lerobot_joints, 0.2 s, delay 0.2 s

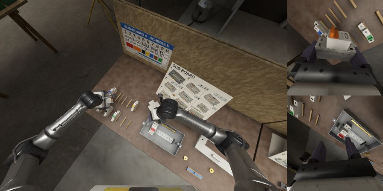R joints 24 30 -57 120 47 -92 56, 337 -68 220, -5 27 -96, 19 -94 -28, 56. L joints 18 44 -43 106 36 -70 -45, 463 260 167, 31 -11 -94, -95 -6 -31, 90. Torso joints 648. Base. Head 0 69. Camera 216 0 891, 36 0 -93, 0 -100 0
{"right_j1.pos": 24.4, "right_j2.pos": 30.0, "right_j3.pos": -56.9, "right_j4.pos": 120.0, "right_j5.pos": 47.3, "right_j6.pos": -91.6, "right_j7.pos": 55.6, "right_grip.pos": 59, "left_j1.pos": 18.1, "left_j2.pos": 43.7, "left_j3.pos": -43.0, "left_j4.pos": 105.5, "left_j5.pos": 36.4, "left_j6.pos": -70.3, "left_j7.pos": -44.9, "left_grip.pos": 96, "t1.pos": 647.9, "forward.pos": 0.0, "left.pos": 0.0, "turn_left.pos": 0.0, "pan.pos": 0.0, "tilt.pos": 68.9}

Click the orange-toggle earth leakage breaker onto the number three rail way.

{"right_j1.pos": 24.4, "right_j2.pos": 27.3, "right_j3.pos": -49.5, "right_j4.pos": 118.5, "right_j5.pos": 54.5, "right_j6.pos": -94.9, "right_j7.pos": 67.8, "right_grip.pos": 59, "left_j1.pos": 9.6, "left_j2.pos": 34.0, "left_j3.pos": -41.2, "left_j4.pos": 115.9, "left_j5.pos": 17.0, "left_j6.pos": -72.7, "left_j7.pos": -23.8, "left_grip.pos": 80, "t1.pos": 647.5, "forward.pos": -0.1, "left.pos": 0.1, "turn_left.pos": 0.0, "pan.pos": 0.0, "tilt.pos": 68.8}
